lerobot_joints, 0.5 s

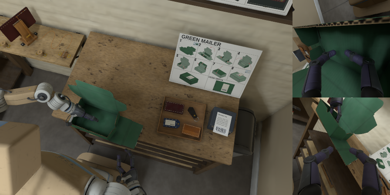R joints -36 48 -42 108 24 26 68, 221 -201 908, 78 61 -17, 56 -54 63, 43, tips 0 -30 146, 0 30 146. L joints 54 24 -79 90 -50 -13 41, 355 15 885, 4 -60 -80, 12 80 -59, 22, tips 0 17 144, 0 -22 147. Torso joints 604. Base. Camera 69 -373 2073, 38 12 -92, 29 -96 0
{"right_j1.pos": -36.0, "right_j2.pos": 48.1, "right_j3.pos": -42.4, "right_j4.pos": 107.5, "right_j5.pos": 24.2, "right_j6.pos": 26.2, "right_j7.pos": 67.7, "right_grip.pos": 34, "right_thumb_x.pos": 0.0, "right_thumb_y.pos": -29.8, "right_thumb_z.pos": 146.1, "right_index_x.pos": 0.0, "right_index_y.pos": 29.7, "right_index_z.pos": 146.4, "left_j1.pos": 53.6, "left_j2.pos": 23.8, "left_j3.pos": -79.4, "left_j4.pos": 89.7, "left_j5.pos": -49.8, "left_j6.pos": -12.7, "left_j7.pos": 40.7, "left_grip.pos": 17, "left_thumb_x.pos": 0.0, "left_thumb_y.pos": 16.7, "left_thumb_z.pos": 144.2, "left_index_x.pos": 0.0, "left_index_y.pos": -21.8, "left_index_z.pos": 146.6, "t1.pos": 604.5, "forward.pos": 0.0, "left.pos": 0.0, "turn_left.pos": 0.0}

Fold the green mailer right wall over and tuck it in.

{"right_j1.pos": -35.6, "right_j2.pos": 47.8, "right_j3.pos": -42.4, "right_j4.pos": 107.0, "right_j5.pos": 23.9, "right_j6.pos": 26.1, "right_j7.pos": 67.8, "right_grip.pos": 34, "right_thumb_x.pos": 0.0, "right_thumb_y.pos": -30.0, "right_thumb_z.pos": 146.1, "right_index_x.pos": 0.0, "right_index_y.pos": 29.8, "right_index_z.pos": 146.4, "left_j1.pos": 53.4, "left_j2.pos": 23.7, "left_j3.pos": -79.5, "left_j4.pos": 89.2, "left_j5.pos": -49.5, "left_j6.pos": -12.6, "left_j7.pos": 40.3, "left_grip.pos": 32, "left_thumb_x.pos": 0.0, "left_thumb_y.pos": 34.8, "left_thumb_z.pos": 148.3, "left_index_x.pos": 0.0, "left_index_y.pos": -21.5, "left_index_z.pos": 146.6, "t1.pos": 604.2, "forward.pos": 0.0, "left.pos": 0.0, "turn_left.pos": 0.0}
